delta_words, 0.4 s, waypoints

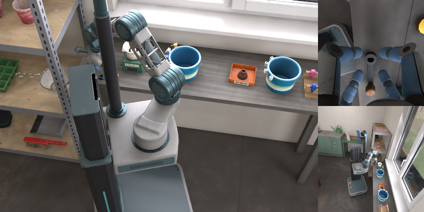R -299 1455 1348, 0 100 0, 82 0 58, 52, tips 0 -36 158, 35 0 157, 0 35 158, -35 0 157. Base. Camera 1494, -1 79 62, 100 1 0

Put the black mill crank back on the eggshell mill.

R down 20 tipaway 0 close 20t500512500i488500500m500488500r512500500 B500500500
